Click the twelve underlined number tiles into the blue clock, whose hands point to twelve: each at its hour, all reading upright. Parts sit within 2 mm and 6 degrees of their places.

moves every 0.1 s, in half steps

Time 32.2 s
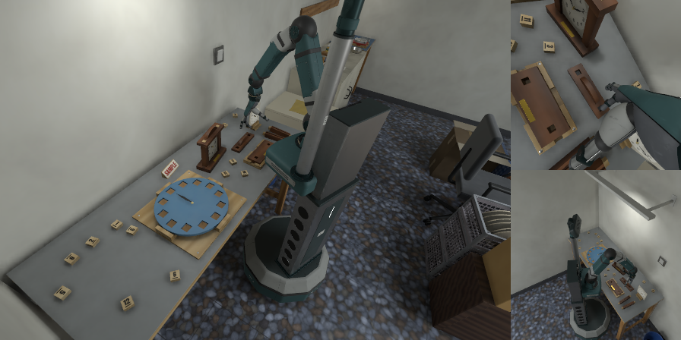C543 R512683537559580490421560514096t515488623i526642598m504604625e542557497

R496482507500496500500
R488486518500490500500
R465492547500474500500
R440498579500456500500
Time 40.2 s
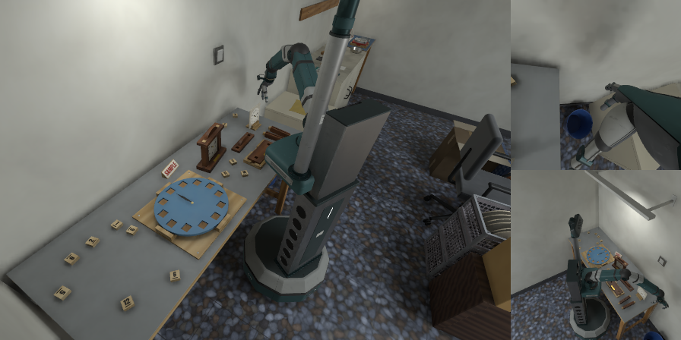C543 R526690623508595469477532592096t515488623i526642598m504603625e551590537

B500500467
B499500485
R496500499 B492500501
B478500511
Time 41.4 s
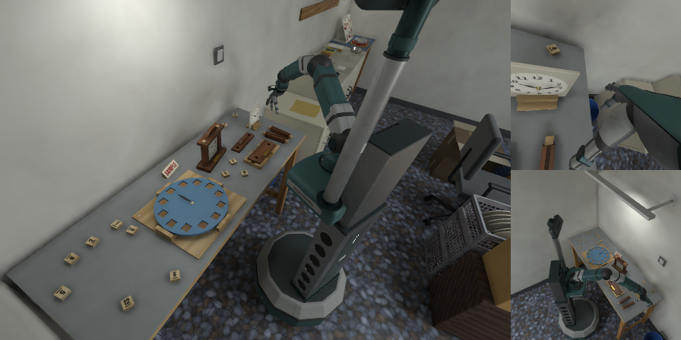C543 R537689587509595470472531591096t515488623i526642598m504603625e567590503

hold
hold
hold
hold
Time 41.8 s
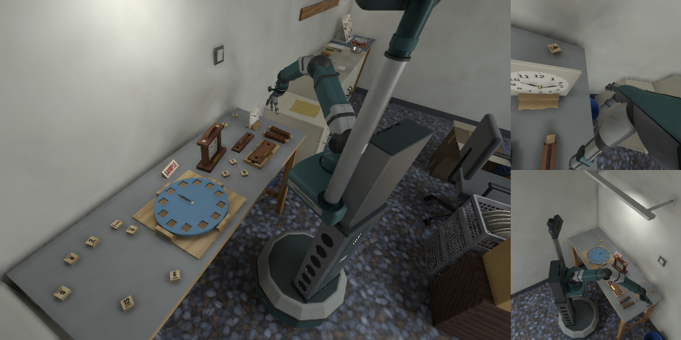C543 R538690587509595470472532591096t515488623i526642598m504603625e568590503

hold
hold
Ri499499502m501499501
Ri496491510m500485499
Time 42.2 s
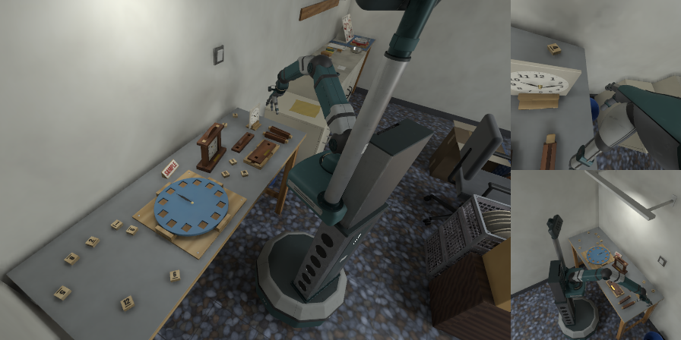C543 R538690587509595470472532591096t515488623i526642598m504603625e568590503

Ri492479518m501455484
Ri491471521m501448464
Ri493473516m502461454
Rm501483466
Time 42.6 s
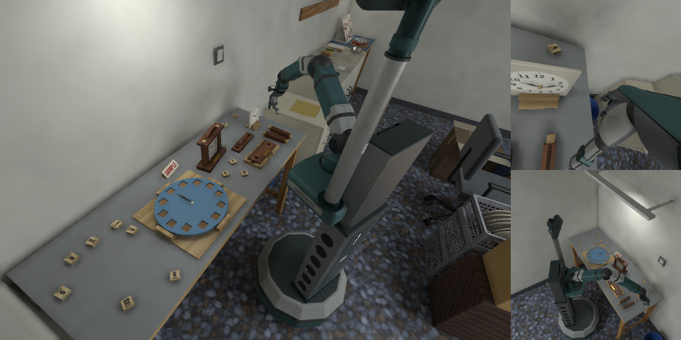C543 R538690587509595470472532591078t515488623i516614620m505548591e568590503

Rm501495484
Ri500497501
hold
R500494500t500517502i500488502m500500499
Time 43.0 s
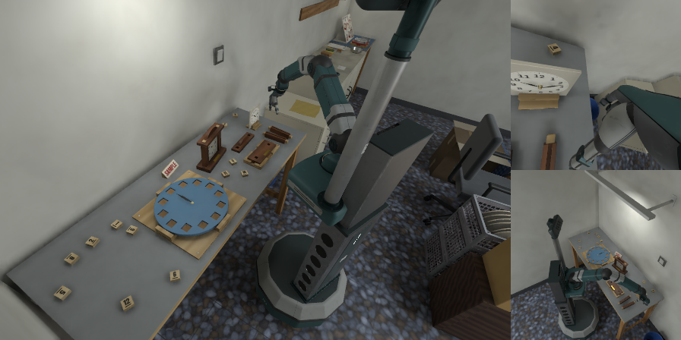C543 R538690587509595470472532591071t515488623i515605624m506543575e567590503

R500482500i500483502
R500456500t500514501i500485501
R497420501t500509500i500489500
R485404503504502502500t500509500i500491500
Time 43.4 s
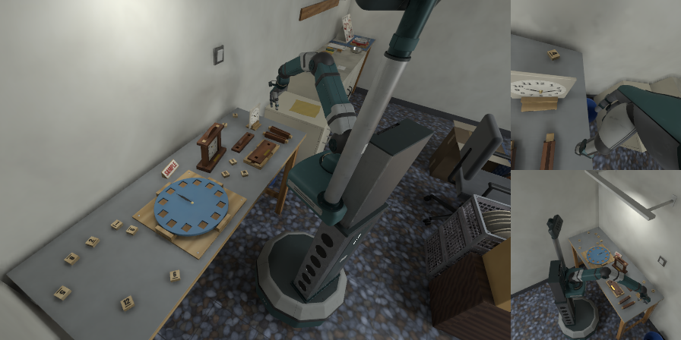C543 R537680587509595470472531591044t515506625i515587626m506543574e568586500

R462406507506504506500i500493500m500500499
R436432514509506509500t500502500i500497500m501500500
R410464520511508513500t500502500i500499500m500500501
R393488522514510516500t500506499i500491499m500500499
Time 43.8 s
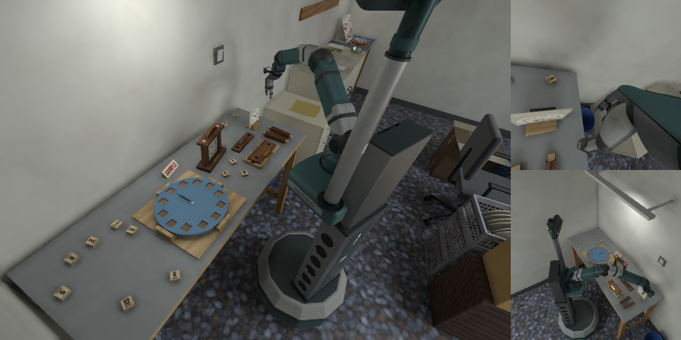C543 R524665591502597476474523594035t515512625i515581626m507543574e564583497

R386498523516512522500t501518497i502480497m500500497
R384500522515512524500t500503500i500497500m500501500
R383502524515512524500t499495500i499509501m500500501
R388506524512512524500t499490501m500500502
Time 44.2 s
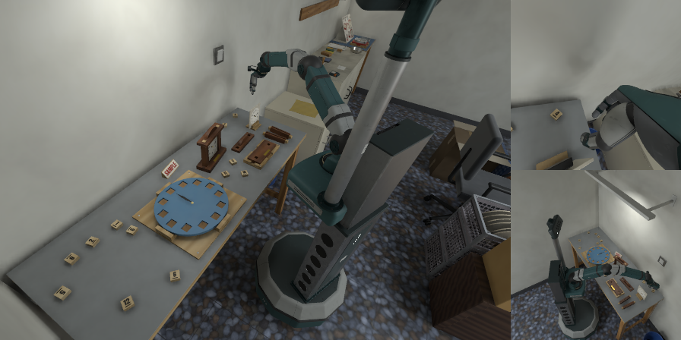C543 R498664597484598487480510597025t515519624i516574625m506544573e555592499

R393510522512510524500
R414528518509508521500
R444558511506506514500
R469590506504504509500
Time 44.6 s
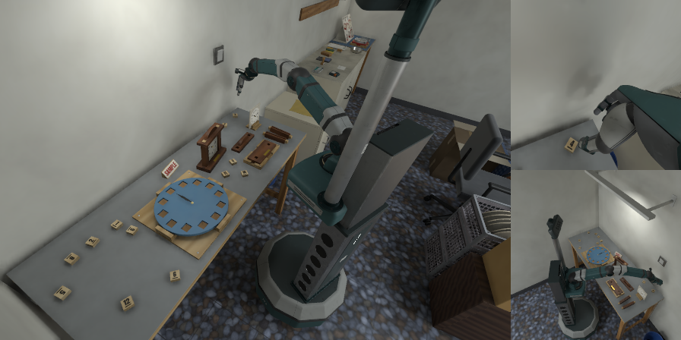C543 R480671601470595494485501599034t515513625i515580626m506544574e548605501

R489618503
R497624501
R500610500
R500580500
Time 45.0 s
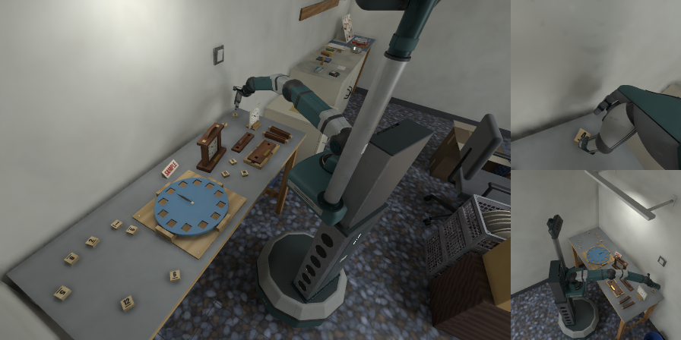C543 R478696601468595495486500599034t515513625i515580626m506544574e546619504

R503546499
R502520501
hold
hold
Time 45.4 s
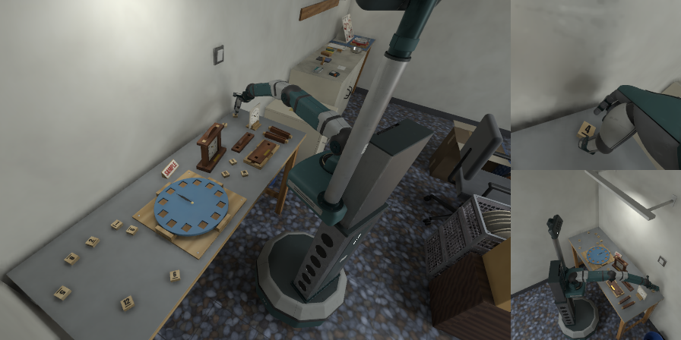C543 R478702601468595495486500599034t515513625i515580626m506544574e545624505

hold
hold
hold
R500504500t500507500i500495500
R501510503
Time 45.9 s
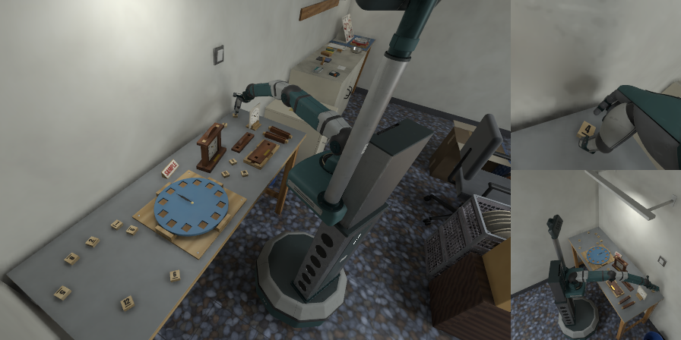C543 R478703601468595495486500599029t515516625i515578626m506544574e545624505

R501524503t500506500i500495500
R501534503t500505500i500494500
R499532502t500504500i500494500
R500520500t500504500i500494500
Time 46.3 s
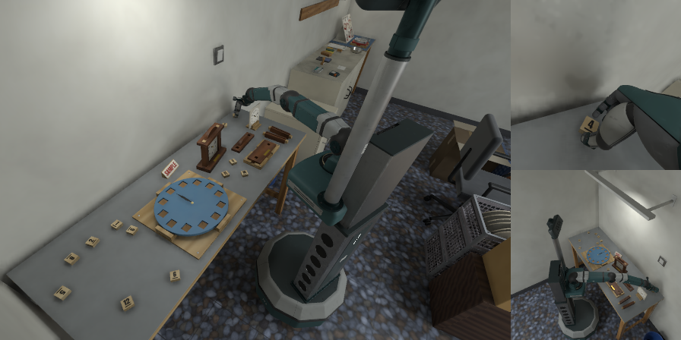C543 R478709602468595495486500599020t515522625i515571626m506544574e545631505

R500508500t500504500i500494500
Rt500505500i500494500
Rt500505500i500494500
Rt500502499i500496499
Rt501506498i501493498m500500498
Rt501510497i502490497m500500497
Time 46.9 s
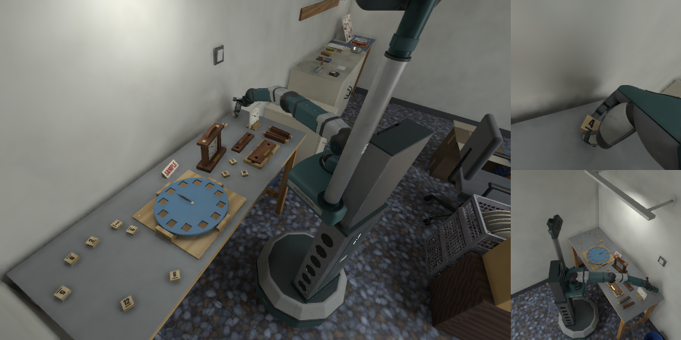C543 R478710602468595496486500599015t515525624i515566626m506544574e545632505

Rm500500497
Rm500500497
R500498500m500500497
R500486500m500500497
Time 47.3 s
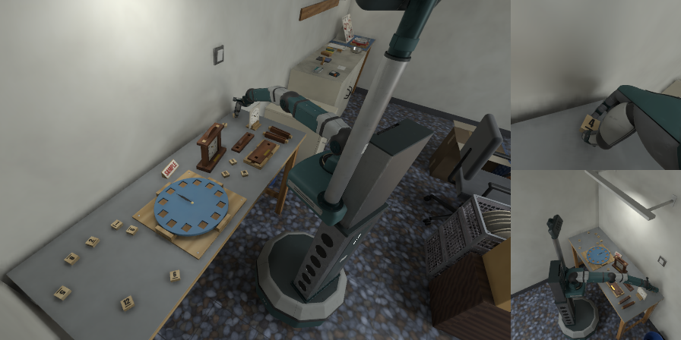C543 R478709602468595496486500599014t515526624i516566626m507544570e545632505

R500468500
R501436498m500500497
R501414489
R504428463500498500500m500500497
